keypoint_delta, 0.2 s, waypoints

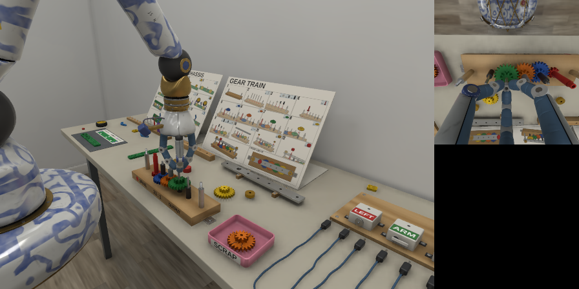R -95 314 647, -1 100 0, -20 0 98, 9, tips 0 -13 146, 11 6 146, -10 6 145. Base. Camera 415, 0 37 93, 100 -1 0

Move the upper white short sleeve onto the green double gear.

R499509500498501507502501490t500507497i492495496m507494495 B500500500
